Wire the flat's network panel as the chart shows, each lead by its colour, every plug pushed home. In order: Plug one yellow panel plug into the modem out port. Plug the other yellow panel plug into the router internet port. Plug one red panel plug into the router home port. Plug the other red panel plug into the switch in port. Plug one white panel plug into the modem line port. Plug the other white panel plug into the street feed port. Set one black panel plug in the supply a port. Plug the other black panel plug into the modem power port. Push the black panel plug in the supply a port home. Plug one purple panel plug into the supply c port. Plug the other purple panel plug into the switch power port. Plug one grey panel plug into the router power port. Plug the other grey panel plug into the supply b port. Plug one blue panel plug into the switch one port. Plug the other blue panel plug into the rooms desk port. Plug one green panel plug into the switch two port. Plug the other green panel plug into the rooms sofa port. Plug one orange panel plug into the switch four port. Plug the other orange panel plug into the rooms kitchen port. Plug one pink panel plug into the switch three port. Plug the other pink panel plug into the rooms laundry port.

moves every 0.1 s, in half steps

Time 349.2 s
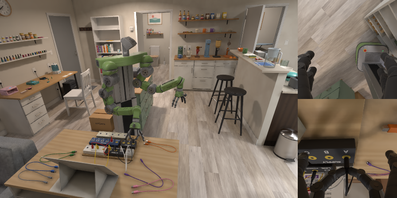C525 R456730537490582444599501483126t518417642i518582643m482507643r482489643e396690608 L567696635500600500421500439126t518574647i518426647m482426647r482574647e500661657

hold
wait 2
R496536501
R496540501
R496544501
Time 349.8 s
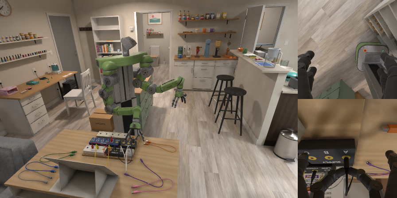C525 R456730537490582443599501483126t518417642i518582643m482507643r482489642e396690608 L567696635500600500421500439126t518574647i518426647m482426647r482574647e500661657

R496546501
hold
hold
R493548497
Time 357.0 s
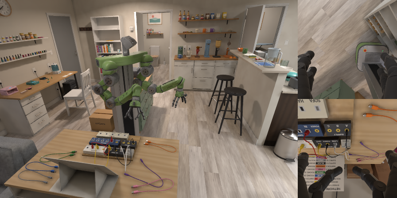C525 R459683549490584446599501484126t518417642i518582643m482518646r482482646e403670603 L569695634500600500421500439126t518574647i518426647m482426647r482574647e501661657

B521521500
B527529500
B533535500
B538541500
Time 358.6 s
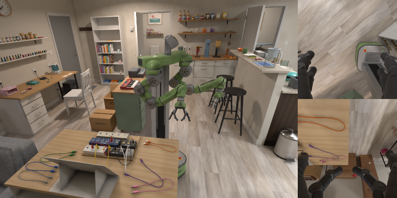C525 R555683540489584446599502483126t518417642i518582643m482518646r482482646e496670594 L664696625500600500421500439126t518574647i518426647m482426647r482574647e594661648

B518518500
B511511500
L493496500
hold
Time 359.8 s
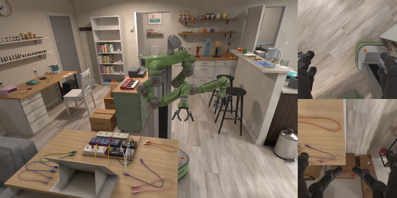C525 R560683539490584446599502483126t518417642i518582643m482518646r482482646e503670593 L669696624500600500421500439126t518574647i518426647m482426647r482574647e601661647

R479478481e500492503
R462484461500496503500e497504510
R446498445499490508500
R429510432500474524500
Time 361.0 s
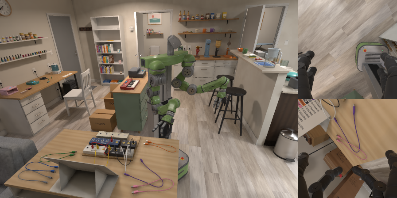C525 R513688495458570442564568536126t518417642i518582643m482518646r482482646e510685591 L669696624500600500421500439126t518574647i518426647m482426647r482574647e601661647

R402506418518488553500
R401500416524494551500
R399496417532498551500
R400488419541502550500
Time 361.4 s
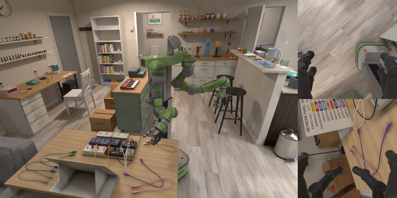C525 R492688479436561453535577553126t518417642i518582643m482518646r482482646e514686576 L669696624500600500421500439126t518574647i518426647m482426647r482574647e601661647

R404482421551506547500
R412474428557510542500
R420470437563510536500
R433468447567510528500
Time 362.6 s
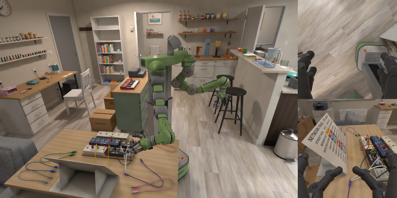C525 R462677456411540520521500598126t518417642i518582643m482518646r482482646e514654522 L669696624500600500421500439126t518574647i518426647m482426647r482574647e601661647

hold
hold
R501498502
hold
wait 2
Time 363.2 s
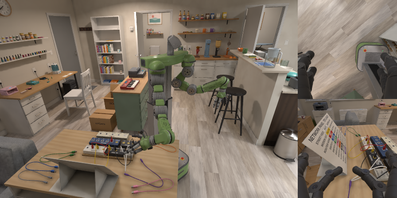C525 R462677456411541519521500598126t518417642i518582643m482518646r482482646e514654521 L669696624500600500421500439126t518574647i518426647m482426647r482574647e601661647

hold
R501498504
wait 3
R501500504 L500502503
R501510504e502516499 L500512503
R500524503e502530499 L500526503
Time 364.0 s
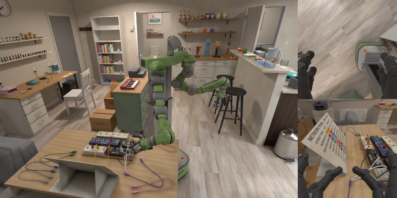C525 R462679457411541519521500598126t518417642i518582643m482518646r482482646e514655522 L669698624500600500421500439126t518574647i518426647m482426647r482574647e601662647

R500538503e502542499 L500540503e502538499
R501546502e500550497 L501548502e502550499
R501556502e502554499 L501558502e502558499
R500560503e502552499 L500562503e502562499
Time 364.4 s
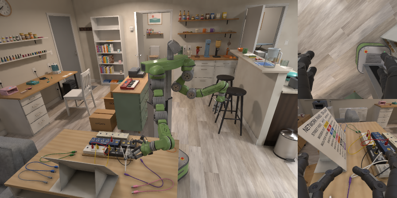C525 R462689456411541519521500598126t518417642i518582643m482518646r482482646e514665522 L669708624500600500421500439126t518574647i518426647m482426647r482574647e601672647

R500556503e500550500 L500558503e500558500
R500548503e502548499 L500550503e502550499
R500542503e502546499 L500546503e502546499
R500544503e502546499 L500546503e502548499
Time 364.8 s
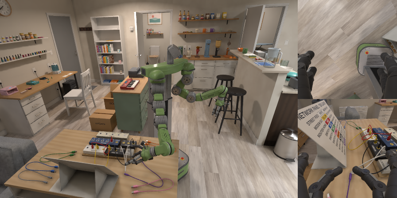C525 R462700456411541519521501598126t518417642i518582643m482518646r482482646e514675522 L669719624500600500421500439126t518574647i518426647m482426647r482574647e601683647

R500546503e502546499 L501546502e502548499
R500542503e502544499 L501544502e502544499
R500540503e500542500 L500542503e502542499
R501540504e502542499 L500542503e502542499
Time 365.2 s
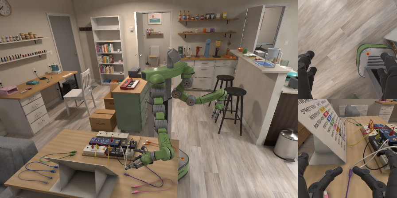C525 R462709456411541519521501598126t518417642i518582643m482518646r482482646e514685522 L669728624500600500421500439126t518574647i518426647m482426647r482574647e601692647

R500534503e502540499 L500536503e502538499
R500524503e502534499 L500524503e502528499
L498510501
hold
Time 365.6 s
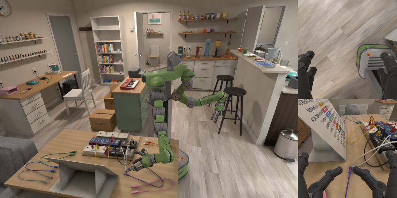C525 R462713456411541519521500598126t518417642i518582643m482518646r482482646e514692522 L669732624500600500421500439126t518574647i518426647m482426647r482574647e601698647

hold
hold
hold
R501518504502498499500
R497538507502496499500
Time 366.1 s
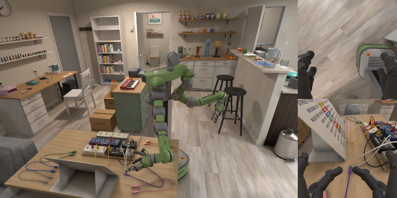C525 R462715457411541519521500598126t518417642i518582643m482518646r482482646e514692522 L669733624500600500421500439126t518574647i518426647m482426647r482574647e601698647

R495550511500496500500
R494546509500496500500
R495546511500496500500
R497542510500496500500
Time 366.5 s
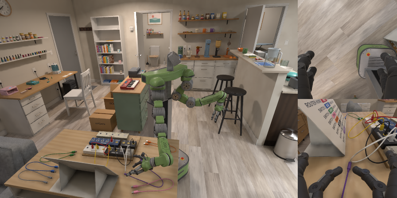C525 R461725458410541517518500598126t518417642i518582643m482518646r482482646e514696525 L669733624500600500421500439126t518574647i518426647m482426647r482574647e601698647

R497530507500496500500
R500510503
hold
hold
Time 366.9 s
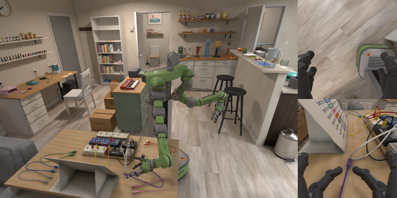C525 R461729458410541515516499599126t518417642i518582643m482518646r482482646e514698526 L669733624500600500421500439126t518574647i518426647m482426647r482574647e601698647

R488508504500502500500
R475520506500504500500
R460532509500506500500
R455540510500508500500
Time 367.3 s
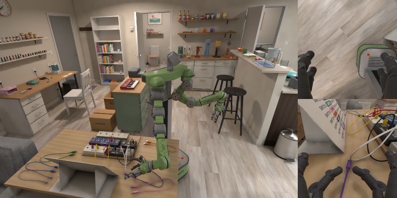C525 R456732459410541517519499598126t518417642i518582643m482518646r482482646e511698525 L669733624500600500421500439126t518574647i518426647m482426647r482574647e601698647

R467542509
R486538505
R498532504
R500522503
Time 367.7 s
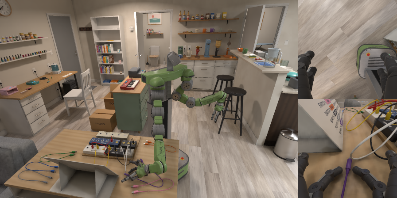C525 R452741460411541520521499598126t518417642i518582643m482518646r482482646e509696523 L669733624500600500421500439126t518574647i518426647m482426647r482574647e601698647

R500512503
hold
Rr500500501
Rm500500501
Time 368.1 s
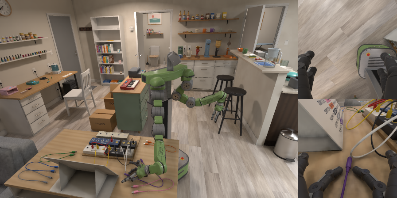C525 R452742460411540519521500598126t518417642i518582643m482518646r482482646e509696522 L669733624500600500421500439126t518574647i518426647m482426647r482574647e601698647

Rm500490501r500510501
Rm500482497r500518497
Rr500519496
Rr500522491
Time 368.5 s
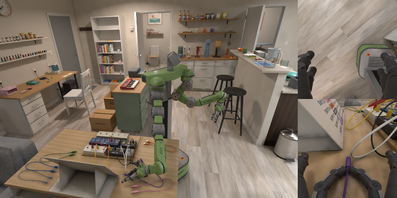C525 R452742460411540519521500598126t518417642i518582643m482509647r482491647e509696522 L669733624500600500421500439126t518574647i518426647m482426647r482574647e601698647

Rr500524488
Rr500525486
hold
hold
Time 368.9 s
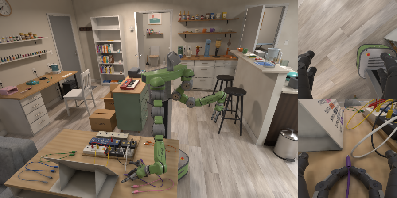C525 R452742460411541519521500598126t518417642i518582643m482511647r482494646e509696522 L669733624500600500421500439126t518574647i518426647m482426647r482574647e601698647

Rr500522487
Rr500521487
Rr500519488
hold
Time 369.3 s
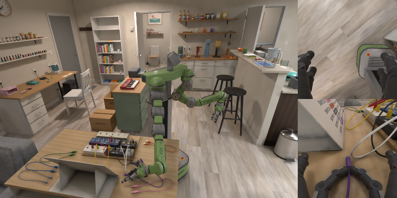C525 R452742460411541519521500598126t518417642i518582643m482511647r482494646e509696522 L669733624500600500421500439126t518574647i518426647m482426647r482574647e601698647

hold
Rm500484491r500510492
hold
hold
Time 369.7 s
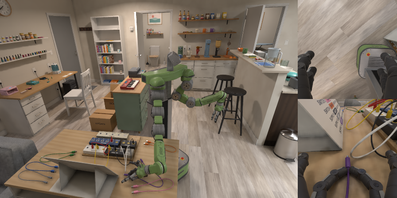C525 R452742460411540520521499598126t518417642i518582643m482510646r482492644e509696522 L669733624500600500421500439126t518574647i518426647m482426647r482574647e601698647

Rm500486493
Rr500512493
Rm500487493r500511493
hold
hold
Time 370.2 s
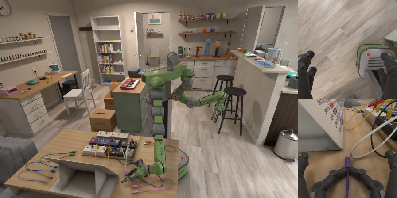C525 R452742460411540520521499598126t518417642i518582643m482510645r482492643e509696522 L669733624500600500421500439126t518574647i518426647m482426647r482574647e601698647

hold
R501480502
R501456502
R501440502
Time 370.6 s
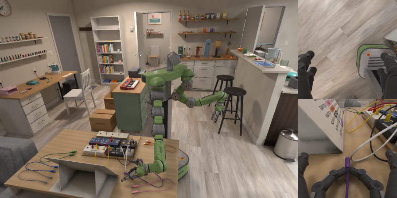C525 R452737460411541519521499598126t518417642i518582643m482509644r482492643e509697523 L669733624500600500421500439126t518574647i518426647m482426647r482574647e601698647

R500442503m500487493r500511493
R500462503m500486492
R500484503r500510493
Rr500511493
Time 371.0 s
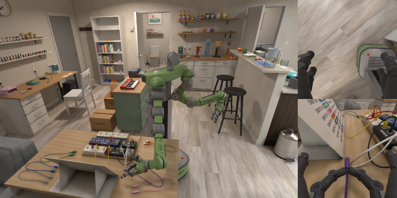C525 R452731460411541519521499598126t518417642i518582643m482508643r482490642e509697525 L669733624500600500421500439126t518574647i518426647m482426647r482574647e601698647

Rm500488493r500511493 L501500502
R500496503
R500488503 L500490503
R500472503e500480497 L500474503e502474499
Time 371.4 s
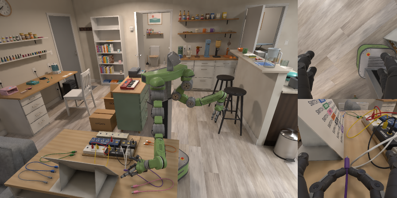C525 R452729460411541520521499598126t518417642i518582643m482508642r482489641e509697525 L669731624500600500421500439126t518574647i518426647m482426647r482574647e601697647

R500456503e502462499 L500456503e502458499
R501442502e502450499 L500446503e502446499
R501446504e502450499 L500448503e502448499
R501450504e500450497 L500452503e502452499
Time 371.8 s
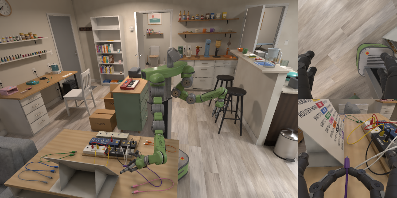C525 R452719460411541520521499598126t518417642i518582643m482508642r482489641e509688525 L669721624500600500421500439126t518574647i518426647m482426647r482574647e601687647

R500460503e500452497 L501460502e502460499
R501474502e500462497 L501476502e502476499
Re500480497
hold
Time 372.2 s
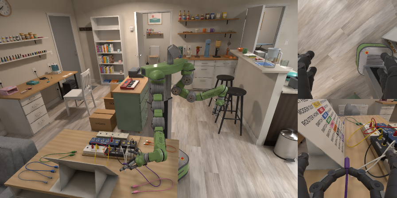C525 R452715460411541520521499598126t518417642i518582643m482508642r482489641e509681525 L669717624500600500421500439126t518574647i518426647m482426647r482574647e601682647

R500498503 L500500503
hold
hold
R500484503
R502462503
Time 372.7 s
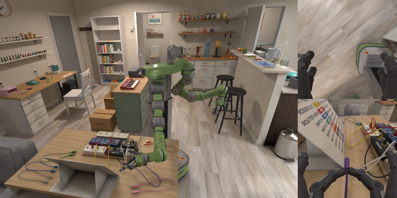C525 R452714460411541520521499598126t518417642i518582643m482508642r482489641e509681525 L669717624500600500421500439126t518574647i518426647m482426647r482574647e601682647

R508432504491500494500
R516408506477496485500
R526398509466494477500
R535398512463492475500
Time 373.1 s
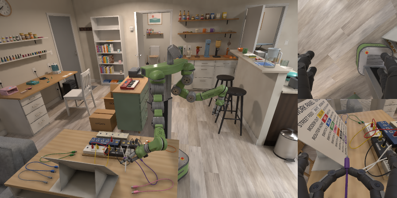C525 R455698460415551511519510598126t518417642i518582643m482508642r482489641e510681529 L669717624500600500421500439126t518574647i518426647m482426647r482574647e601682647

R547404511461494476500
R556410509462494478500e515492514
R565416508466494483500e521488509
R570422509468494486500e526486509
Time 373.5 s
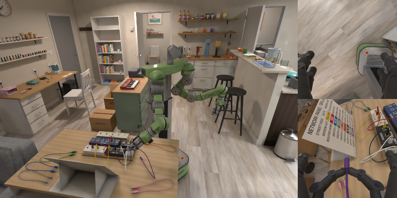C525 R466680462424564491517533593126t518417642i518582643m482508642r482489641e512680533 L669717624500600500421500439126t518574647i518426647m482426647r482574647e601682647

R574426511473496490500e531482505
R577430511478496494500
R580432512483496500500
R580436512489494505500
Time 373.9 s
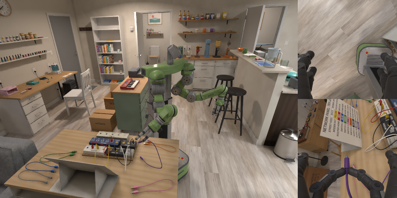C525 R482665463427565477515548587126t518417642i518582643m482508642r482489641e519676534 L669717624500600500421500439126t518574647i518426647m482426647r482574647e601682647

R580436512494494509500
R581434513498494514500
R579434515502494520500
R577434514507492524500
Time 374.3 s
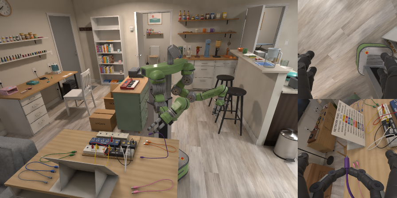C525 R499652466422557472506551586126t518417642i518582643m482508642r482489641e530671534 L669717624500600500421500439126t518574647i518426647m482426647r482574647e601682647

R575430512513492528500
R571428513518490532500
R565426512523488535500
R555428512526488536500
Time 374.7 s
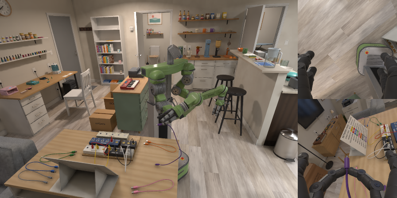C525 R513637468414542472490540591126t518417642i518582643m482508642r482489641e541665534 L669717624500600500421500439126t518574647i518426647m482426647r482574647e601682647

R547430511526488536500
R539434509524488534500
R527436507523490533500
R519442506523490528500
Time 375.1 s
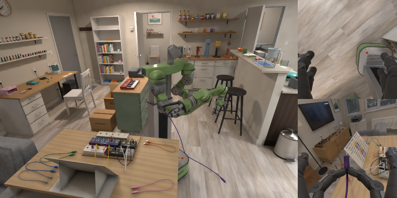C525 R522623470408525471475518595126t518417642i518582643m482508642r482490641e548658535 L669717624500600500421500439126t518574647i518426647m482426647r482574647e601682647

R514448502520492525500
R510454503517492520500
R506460501513494515500
R502464503507496510500
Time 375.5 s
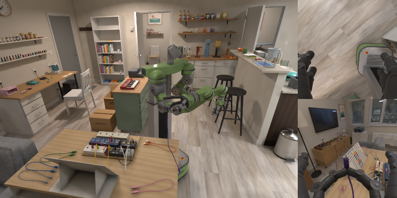C525 R525613470406515469469502595126t518417642i518582643m482505641r482493639e549653537 L669717624500600500421500439126t518574647i518426647m482426647r482574647e601682647

R500472503e493460515 Le502502499
R498480504
R498488501
hold
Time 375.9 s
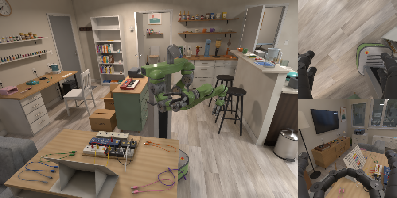C525 R525608470406514468468501595126t518417642i518582643m482505641r482493639e548648539 L669717624500600500421500439126t518574647i518426647m482426647r482574647e601682647

hold
hold
hold
hold
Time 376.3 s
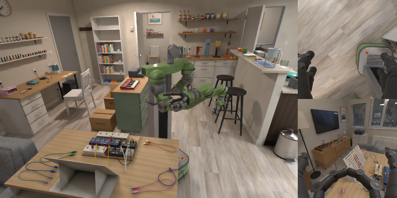C525 R525608470406514468468501595126t518417642i518582643m482505641r482493639e548648539 L669717624500600500421500439126t518574647i518426647m482426647r482574647e601682647

hold
R494500502
hold
hold
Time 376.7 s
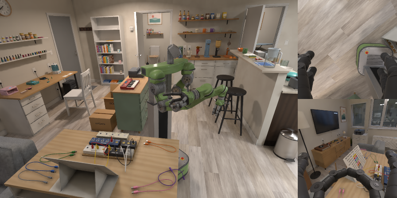C525 R524608470406514468468501595126t518417642i518582643m482505641r482493639e548648539 L669717624500600500421500439126t518574647i518426647m482426647r482574647e601682647

hold
hold
hold
hold
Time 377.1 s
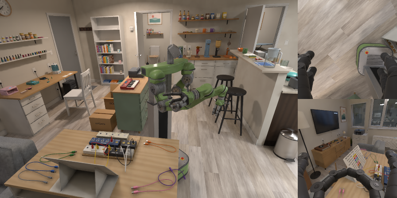C525 R524609470406514468468501595126t518417642i518582643m482505641r482493639e548648539 L669717624500600500421500439126t518574647i518426647m482426647r482574647e601682647

hold
hold
hold
hold
